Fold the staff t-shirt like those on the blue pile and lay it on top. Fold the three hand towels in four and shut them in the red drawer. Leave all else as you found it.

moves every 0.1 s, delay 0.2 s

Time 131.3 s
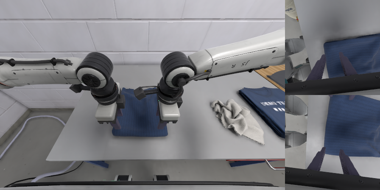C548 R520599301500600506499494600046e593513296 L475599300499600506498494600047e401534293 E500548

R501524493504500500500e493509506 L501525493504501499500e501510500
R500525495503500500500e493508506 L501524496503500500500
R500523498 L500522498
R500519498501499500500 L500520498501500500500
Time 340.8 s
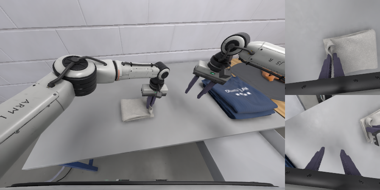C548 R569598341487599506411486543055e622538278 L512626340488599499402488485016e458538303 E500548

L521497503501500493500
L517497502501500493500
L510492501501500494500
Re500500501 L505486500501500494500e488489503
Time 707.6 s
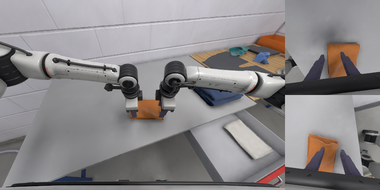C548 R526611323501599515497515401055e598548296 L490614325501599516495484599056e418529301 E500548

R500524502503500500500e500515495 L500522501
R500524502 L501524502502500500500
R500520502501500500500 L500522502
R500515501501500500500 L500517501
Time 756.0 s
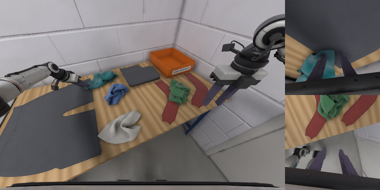C548 R576584316500600500600500501045e630536267 L388628390511587547401505514045e394550287 E500548

L500501501
L500502501
L500502501
L500502501
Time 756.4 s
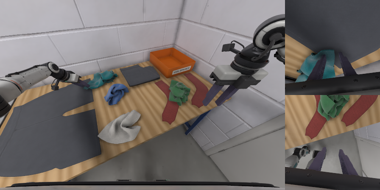C548 R576584316500600500600500501045e630536267 L388628390511587547401505514045e394551287 E500548

L501503501
L501503501
L500502501
L501502501500499500494
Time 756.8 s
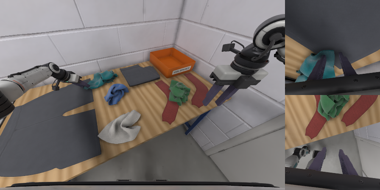C548 R576584316500600500600500501045e630536267 L388629391511587547401505514045e395551288 E500548

L503502501
L504502500500500500490
L504502500500501500490
L505502499500501499490
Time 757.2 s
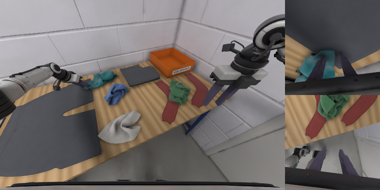C548 R576584316500600500600500501045e630536267 L388629391511587548401505513045e396552288 E500548

L506502499500500499490
L505502499499500500490
L505503499499500500490
L506502500500500499490
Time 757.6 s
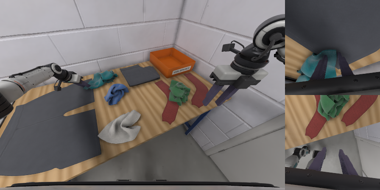C548 R576584316500600500600500501045e630536267 L390630391511587548401505513028e395551288 E500548

L506502500500500499490
L505503499500500499490
L505503499
L505502499499501500492
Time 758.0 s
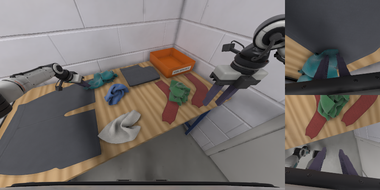C548 R576584316500600500600500501045e630536267 L391630391510587548401505513025e395551287 E500548

L504503499499501500492
L503503500499500499492
hold
L502503500500500500494
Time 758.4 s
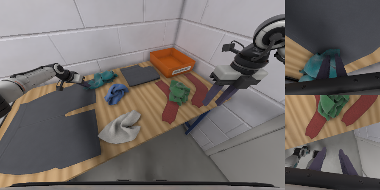C548 R576584316500600500600500501045e629536267 L393630391511587547401505513013e395551287 E500548

hold
L501503499500500499495
hold
hold
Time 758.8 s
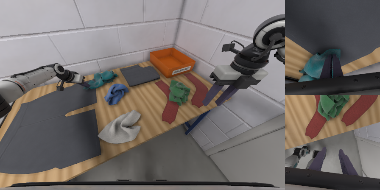C548 R576584316500600500600500501045e630536267 L393630391510587548401505513000e394551287 E500548

L500503499499501500500
L499503500
L498503500
L495503500
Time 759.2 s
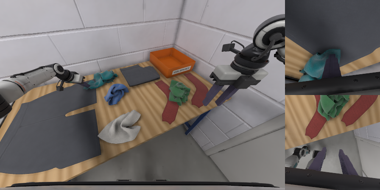C548 R576584316500600500600500501045e629536267 L393630391511587548401505514000e394551287 E500548

L493504501
L492504501
L491504500
L490504500
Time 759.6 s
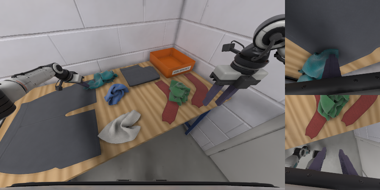C548 R576584316500600500600500501045e629536267 L391630392512587548401506514000e396552288 E500548

L490504501
L490504501
L490504500
L491504500
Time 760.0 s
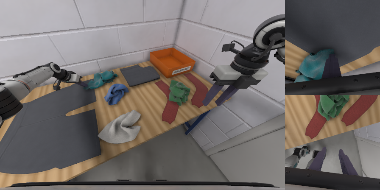C548 R576584316500600500600500501045e629536267 L387630393512587548401506514000e399553290 E500548

L491504500
L493505500
L496505499
L497505498
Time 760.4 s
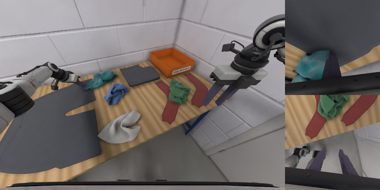C548 R576584316500600500600500501045e629536267 L384630393512587548401506514000e406554294 E500548

hold
hold
hold
L497499499499499501510e489498495
L497492498499499501516e477493491
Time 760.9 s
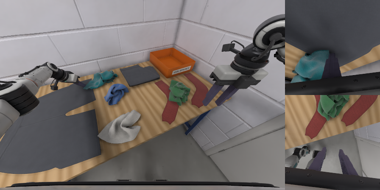C548 R576584316500600500600500501045e629536267 L384630393512587548401506514000e407554295 E500548

L497483498500500500500e474489487
L500477497500500500516
L501477497501498500500
L502478498501497500506
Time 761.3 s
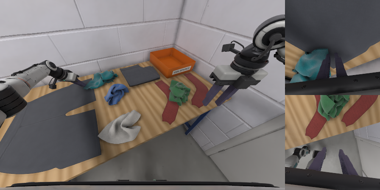C548 R576584316500600500600500501045e630536267 L383625392511587547401505513024e397550289 E500548

L505479498502495500500
L509479498502494501507
L513480498502494501500
L517481499502494501506
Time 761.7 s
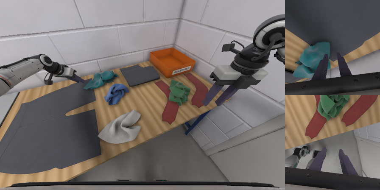C548 R576584316500600500600500501045e630536267 L384616391508587549400504508030e390545285 E500548

L522482499502494501500e494484495
L525483500502494501506e498485499
L528485501502494501500e501488501
L532487501502494500506e504491504
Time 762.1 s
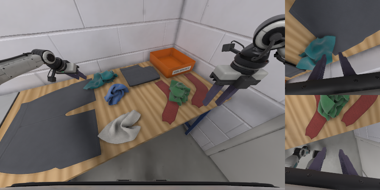C548 R576584316500600500600500501045e630536267 L393607391500585553400501498049e386537281 E500548

L536489501502494501500e507492506
L538490501502494501505e511491510
L536493501502495501500
L532496502501496500500
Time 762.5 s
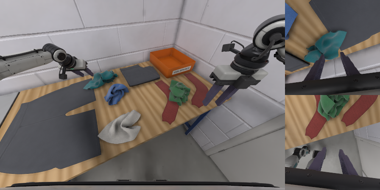C548 R576584316500600500600500501045e630536267 L408601391494583556401500489060e389533284 E500548

L525498501501497500500
L518499501501498500500
L509500500
L503500500500499500500
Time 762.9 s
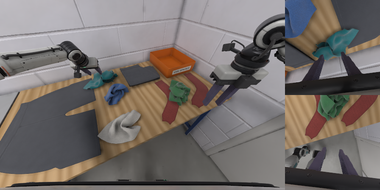C548 R576584316500600500600500501045e630536267 L419599392490581557401500483060e392532287 E500548

hold
hold
hold
hold
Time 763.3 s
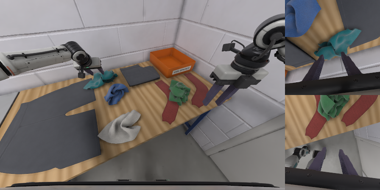C548 R576584316500600500600500501045e630536267 L422599392489581557402499482060e394532288 E500548

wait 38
L500502502
L500505504
L501507505
L501509506
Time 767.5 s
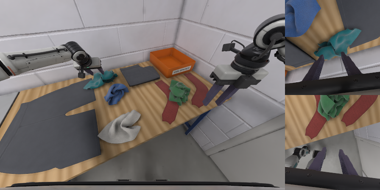C548 R576584316500600500600500501045e630536267 L422600393489581557402499482060e394533289 E500548

L501510508
L501511510
L500512510
L501512509
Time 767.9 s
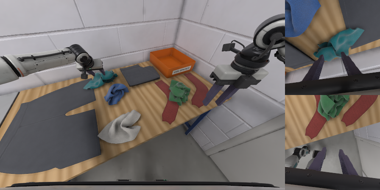C548 R576584316500600500600500501045e630536267 L422604396489581557402499482060e398535291 E500548

L501511509
L501512510
L500512510
L501512510
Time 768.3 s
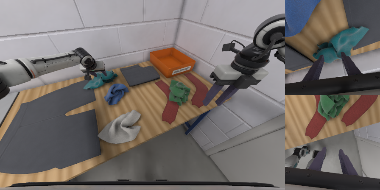C548 R576584316500600500600500501045e630536267 L422609400489581557402499482060e401538293 E500548

L500511510
L500512509
L501512509
L501511510
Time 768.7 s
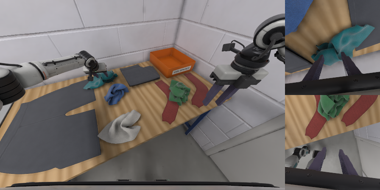C548 R576584316500600500600500501045e630536267 L422614404489581557402499482060e406542296 E500548

L500511510
L501512510
L500513509
L501511510
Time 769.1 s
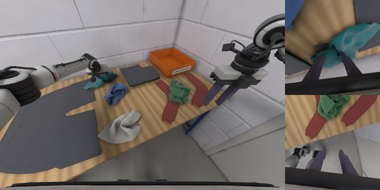C548 R576584316500600500600500501045e630536267 L422620409489581557402500482060e413546299 E500548

L501509510
L501508508
L500507505
L499505504
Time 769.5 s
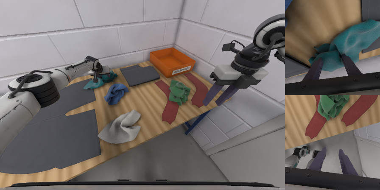C548 R576584316500600500600500501045e630536267 L423624413489581557402500482060e423551301 E500548

hold
hold
hold
hold
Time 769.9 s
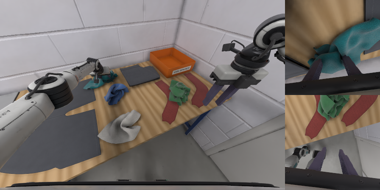C548 R576584316500600500600500501045e629536267 L423626414489581557402500482060e432554302 E500548

L500500500
R499501503 L501495499
R498502507500499500500 L501489496
R496503512500498500500 L500482492500500500497e463480496
R495504517500498500500 L502476489
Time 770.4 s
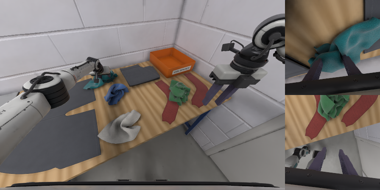C548 R576584317500600500600500501045e629536267 L423624414489581557402499482060e430553302 E500548

R495505521500498500500 L503471484499501499496
R494506523500497500500 L504469481
R493506523501497500500 L504472479498502500500
R494505521501497500500 L505478477497505501500
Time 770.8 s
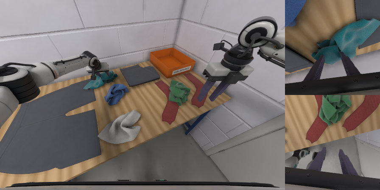C548 R573587325500600499600500504045e626537273 L424614408489581558402499482056e413544299 E500548

R495504518 L507483475495509501500
R496504517501498500500 L508486474494513501497e481486489
R496504516 L508488472493514501500
R496503515500498499500 L509489470493514501500
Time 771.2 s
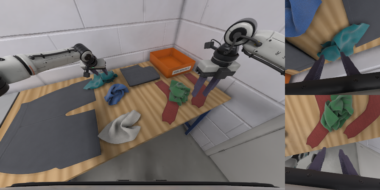C548 R571589334499600499600501508045e621538279 L426605398493584555400497492053e402536294 E500548

R496503514500498499500 L510489469493514501500
R496503513501498500500 L510490468492515501500
R497503512 L510490467492515501500
R497503512500499500500 L510492466493514501500
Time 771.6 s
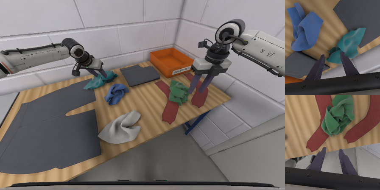C548 R569590340500600499599500511045e617538284 L430600384502588547401496513053e394531288 E500548

R497503512500498500500 L510493465493514502497e489493489
R497503512501498500500 L510494465493515502497e491491490
R497503512501498500500 L511494465493515501500
R496502512 L510495464493514501500
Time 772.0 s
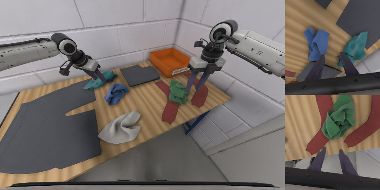C548 R568592345500600499599500514045e613539287 L434596369508593536406495534052e388529283 E500548

R496502512500498500500 L510497464492514501500
R497503512 L510498464492514501500
R497504513501498500500 L509500465494514502500
R496503513 L508502466496514504500
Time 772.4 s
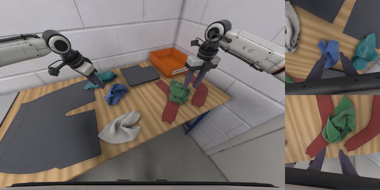C548 R566593351500600499599500517045e608539291 L439594351514596523417499556050e383527277 E500548

R496503512500499500500 L508503466497514504500e494495492
R497503513500498500500 L508505465498514504500
R497503513 L508508465498514505497
R496503513501499500500 L507511464498514505500
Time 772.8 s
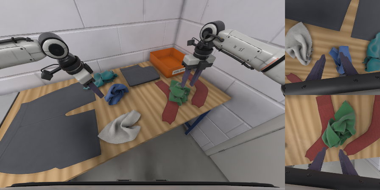C548 R564594356500600499598500519045e605539293 L442595338512598517429497570050e381526275 E500548

R496503513501498500500 L507512464498514504500
R497503513500498499500 L507514464498514504500
R497503513500498499500 L508516464498513505500
R496503513 L508518464498513505500
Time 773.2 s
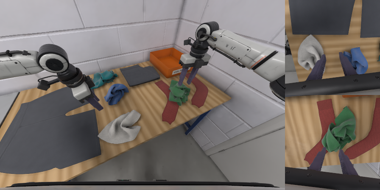C548 R563596362500600500598500522045e600539296 L446600322508599513446494584047e378527272 E500548

R496503513501499500500 L508519464498514504500e500502501
R497503513501498500500 L508520463498514504500
R497503512 L508519465499513504500
R497502510500499500500 L506518469499511504500
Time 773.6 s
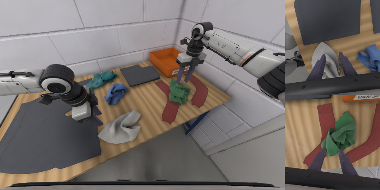C548 R561597367500600500597500524045e593538300 L449608306503600509465493593047e378529272 E500548

R498502508500499500500 L505515476498508503500
R499501506 L504512483499506502500
R499501504 L502508489499504501500
L501503495
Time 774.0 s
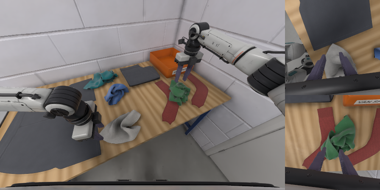C548 R560598372500600499597500526045e587538302 L452615294499600507480493598047e380531275 E500548

hold
hold
L500500500
R500500500500499500500
hold
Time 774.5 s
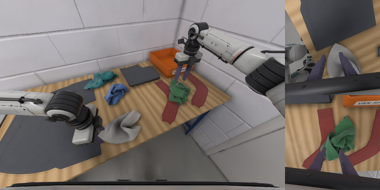C548 R560598372500600500597500526045e586538302 L453617292499600507482493598047e381532276 E500548

R500500503502502500500
R500500507504504500500
R501500511506505500500
R501501514507507500500
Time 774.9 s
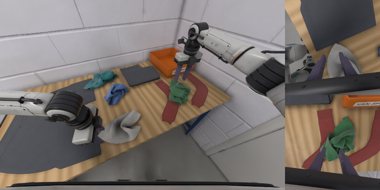C548 R560598373500600502597499524045e586538302 L453617292499600507482493598047e381532276 E500548

R501502517508508500500
R501502519510509500500
R501503519511510500500
R501504519510510500500
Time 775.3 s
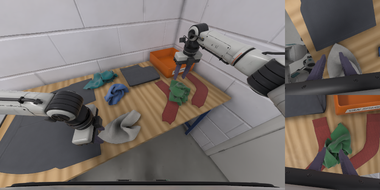C548 R560599381501599515599497512045e588539301 L453617292499600507482493598047e381532276 E500548

R502505519510509500500
R501505519510509499500
R501505519510510499500
R500505519511509499500
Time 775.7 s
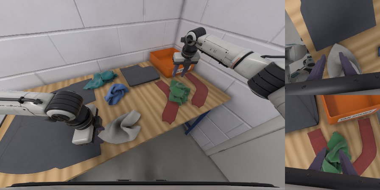C548 R561601389505595529600496496045e589541301 L452617292499600507482493598047e381532276 E500548

R501508518511508498500
R502512517511508497500
R501515518511508496500
R501517518511508496500
